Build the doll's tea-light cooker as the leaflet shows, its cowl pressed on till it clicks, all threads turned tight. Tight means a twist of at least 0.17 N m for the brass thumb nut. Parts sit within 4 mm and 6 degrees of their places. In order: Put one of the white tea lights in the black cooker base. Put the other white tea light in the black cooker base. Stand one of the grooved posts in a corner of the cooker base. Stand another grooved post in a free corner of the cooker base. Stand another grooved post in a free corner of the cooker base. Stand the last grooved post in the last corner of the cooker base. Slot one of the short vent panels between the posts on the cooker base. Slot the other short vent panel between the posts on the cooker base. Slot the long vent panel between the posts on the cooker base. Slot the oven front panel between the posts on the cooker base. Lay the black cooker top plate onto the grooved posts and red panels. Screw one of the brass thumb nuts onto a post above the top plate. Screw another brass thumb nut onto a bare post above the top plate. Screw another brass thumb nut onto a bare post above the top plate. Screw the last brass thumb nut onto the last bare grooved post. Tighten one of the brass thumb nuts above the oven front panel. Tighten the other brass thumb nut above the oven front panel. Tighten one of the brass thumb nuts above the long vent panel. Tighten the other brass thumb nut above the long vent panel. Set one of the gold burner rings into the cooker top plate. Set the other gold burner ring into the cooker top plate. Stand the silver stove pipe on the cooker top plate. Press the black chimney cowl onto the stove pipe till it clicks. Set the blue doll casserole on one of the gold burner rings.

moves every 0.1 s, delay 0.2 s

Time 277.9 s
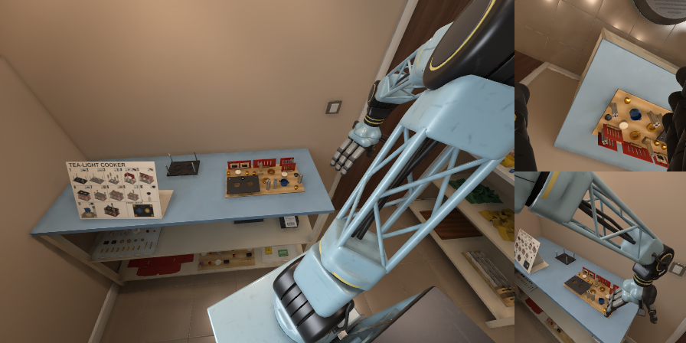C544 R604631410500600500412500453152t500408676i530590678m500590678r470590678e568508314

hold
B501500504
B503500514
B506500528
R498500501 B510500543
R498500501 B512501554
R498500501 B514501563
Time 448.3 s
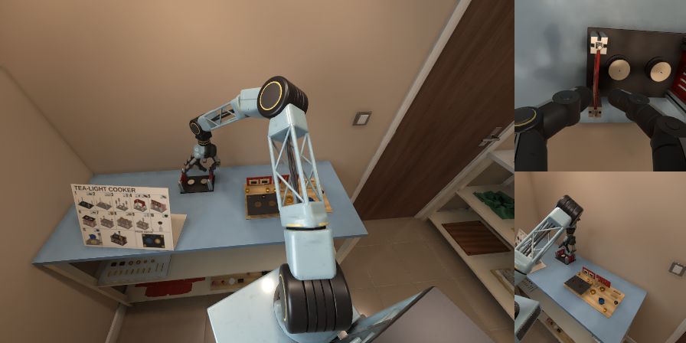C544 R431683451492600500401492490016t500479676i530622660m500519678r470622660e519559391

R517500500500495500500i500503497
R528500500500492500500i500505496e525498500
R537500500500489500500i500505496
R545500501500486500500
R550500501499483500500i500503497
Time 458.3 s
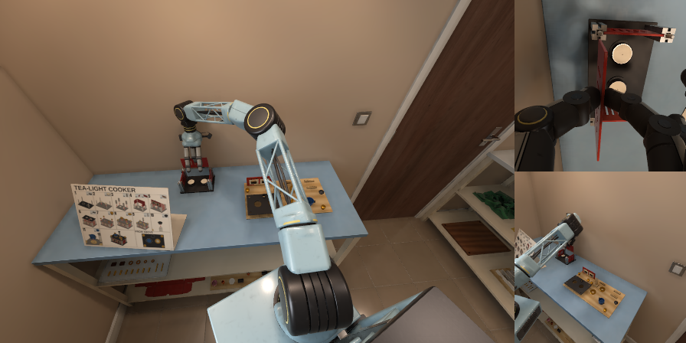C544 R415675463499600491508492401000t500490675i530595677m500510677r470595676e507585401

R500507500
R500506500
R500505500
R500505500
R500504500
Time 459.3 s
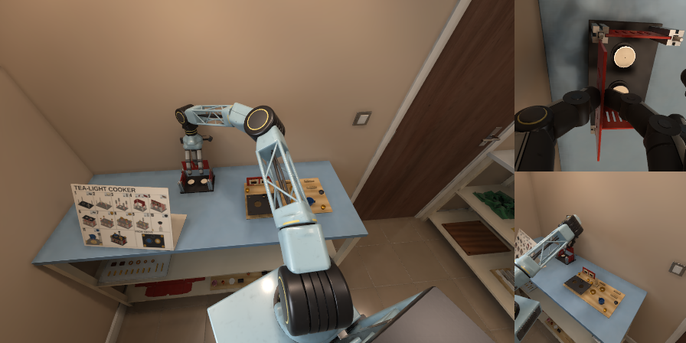C544 R415680463499600491508492401000t500490675i530595677m500510677r470595676e507587401

R500511500e502509503
R500517500
R501520500
R500521500
R500521500
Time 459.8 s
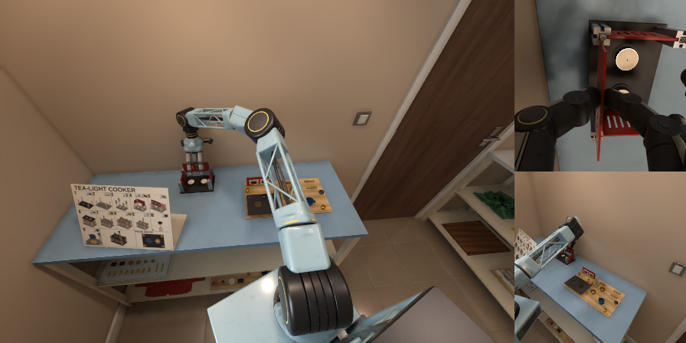C544 R415685463499600491508491401000t500490675i530595677m500510677r470595676e507590402

R500518500
R500515500
R500510500
R500507500
R500503500
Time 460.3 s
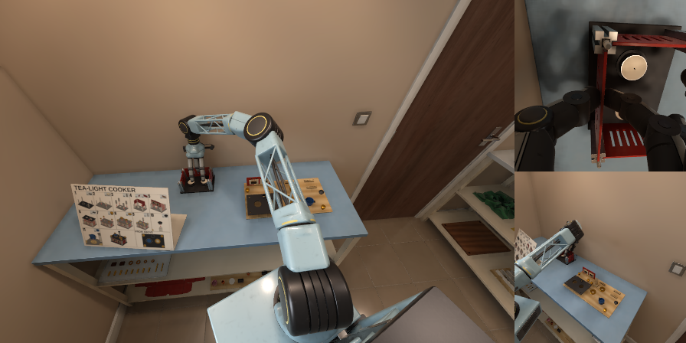C544 R415695463499600491508491401000t500490675i530595677m500510677r470595676e506594404

hold
R500500500
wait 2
R500500500t500506497m500490496
Rt500499500m500499500
Rm500501500
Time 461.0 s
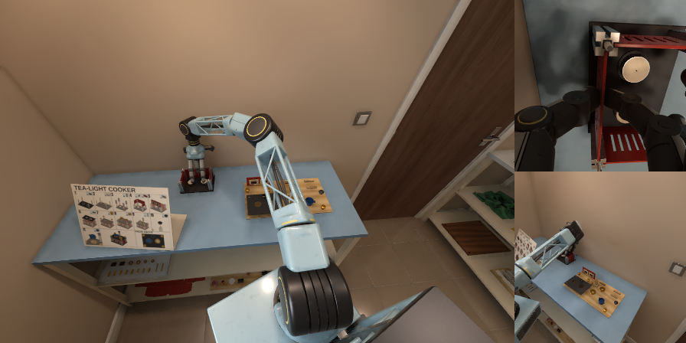C544 R415696463499600491508492401000t500490675i530595677m500510677r470595676e506595404

R500499500
R500494500t500499500
R500487500m500500499
R500478499t500495500i500502499m500504500r500502499
R500474499t500493500i500516491m500507500r500515492
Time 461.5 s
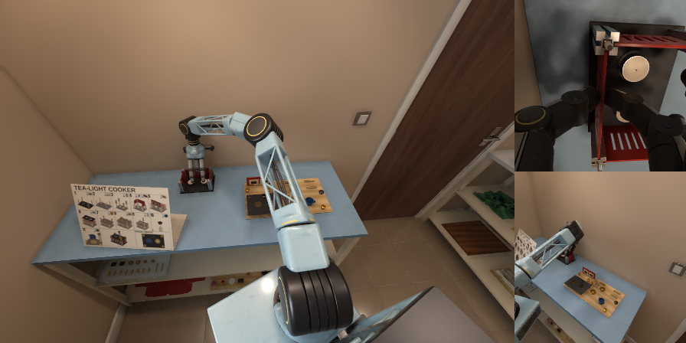C544 R415695463499600491508492401002t500488675i530595677m500513678r470595676e507595403

R500476500t500493500i500520488m500506500r500517491
R500481500i500519488m500503500r500516490e502494499
R500489500i500514490r500515489
Ri500510492r500513490
Ri500507494
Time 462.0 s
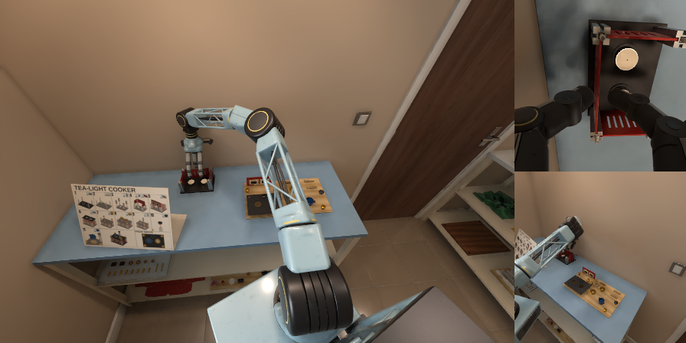C544 R415684463498600492508492401015t500481676i530613666m500519678r470611668e507589402

Rr500505496
R502500500t500497500m500502500
R509500499
R517500497i500501499
R528500496
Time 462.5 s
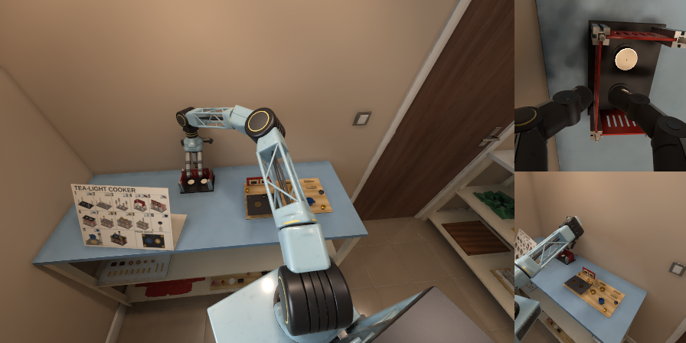C544 R416684463499600491508492401018t500479676i530624657m500519678r470624657e508589402

R536500495
R545500493
R551500492500499500500e546483497
R554499492500499499500e548484495
R554500492
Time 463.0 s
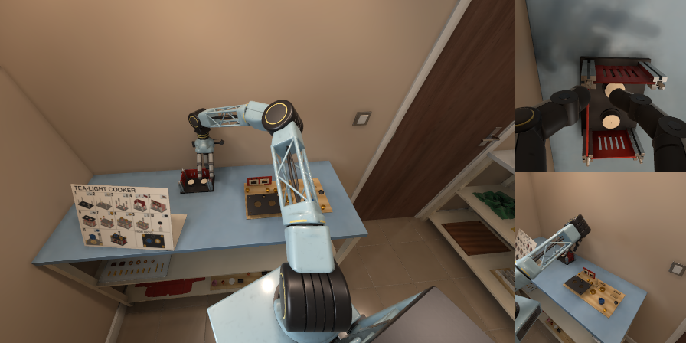C544 R433684460499600492509492401020t500477676i530624657m500520678r470624657e522582402

R553500492
R553501491
R553500492500500499500
R553500492e541488487
R553499492e542490485
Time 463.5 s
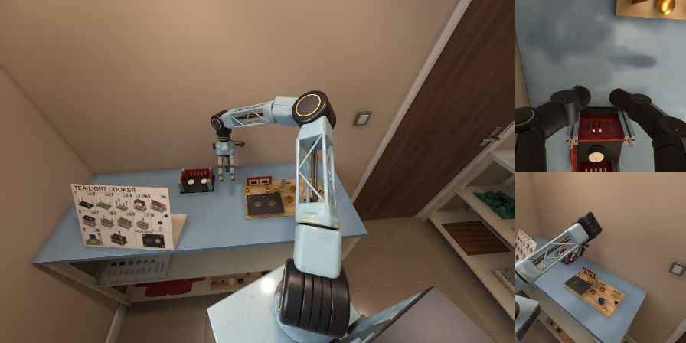C544 R458684457499600493509493401020t500477676i530624657m500520678r470624657e546573398

R554500492e540490484
R553500492e537489483
R550500492500500499500e535490483
R546501493
R541500493
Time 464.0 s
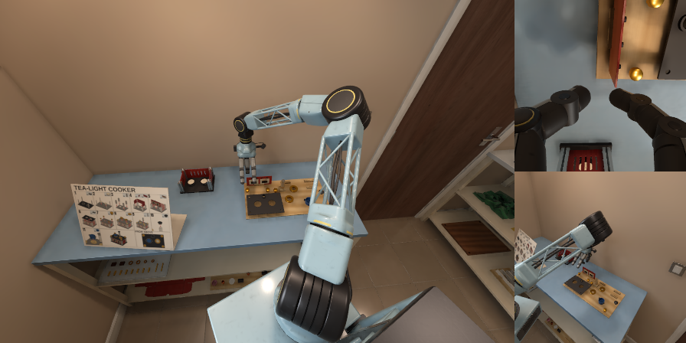C544 R488684452500600493510494401020t500477676i530624657m500520678r470624657e567566390

R533500494
R527500496
R520500497
R514500498
R507500499
